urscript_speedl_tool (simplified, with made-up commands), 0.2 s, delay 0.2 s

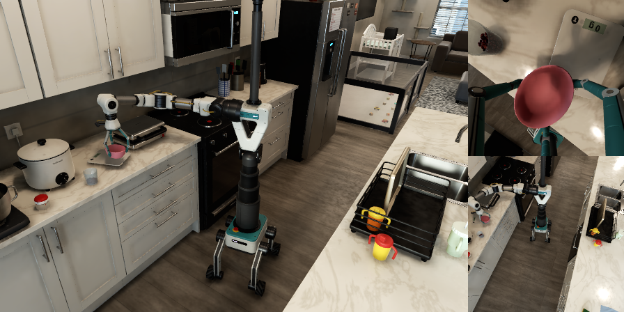R -662 939 1733, 0 100 -1, 40 1 92, 95, tips 0 -55 200, 46 27 200, -46 27 200. Base. Camera 1051, 1 48 88, 100 -3 0

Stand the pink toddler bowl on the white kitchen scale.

speedl(in_tool([0.123, 0.128, 0.071, 0.00, -0.01, -0.62]), a=5)
rq_move(121)
set_thumb([0.000, 0.000, 0.000])
set_index([0.000, 0.000, 0.000])
set_middle([0.000, 0.000, 0.000])
set_base([0.000, 0.000, 0.00])
